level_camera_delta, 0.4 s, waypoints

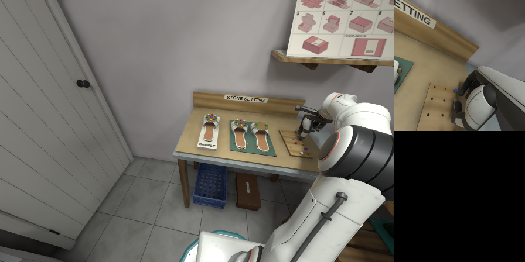R 602 505 577, 0 100 0, 55 0 83, 6, tips 24 46 155, 25 86 157, 9 62 105, -14 57 94, -30 55 85. Base. Camera 1364, 0 64 77, 100 0 0

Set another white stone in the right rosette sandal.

R499514502500499500494t500505500i501494500m500500500r500500500l500500500 B500500500
